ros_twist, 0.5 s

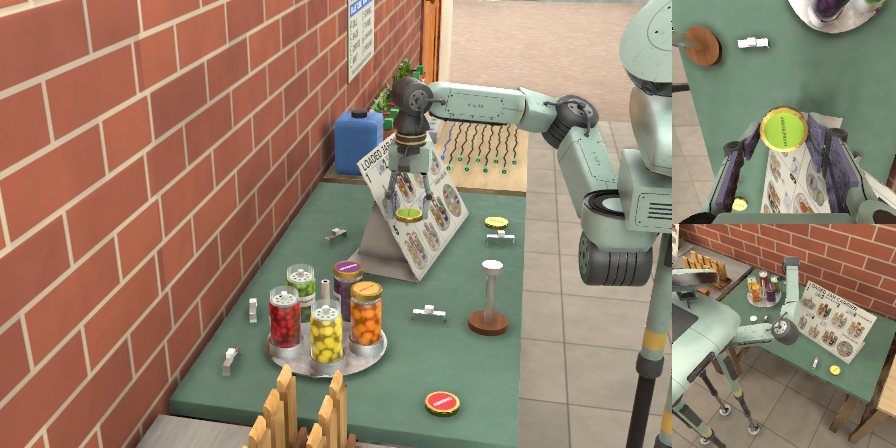R 628 -168 186, 0 -1 -100, 100 -4 0, 57. Base. Camera 423 1407 848, 21 -89 -40, -98 -22 -1

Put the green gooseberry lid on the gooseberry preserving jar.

twist: {linear: {x: 0.133, y: 0.191, z: 0.006}, angular: {x: 0.00, y: 0.00, z: -0.02}}
gripper: {position: 0.048}
cmd_vel: {linear: {x: 0.000, y: 0.000}, angular: {z: 0.000}}
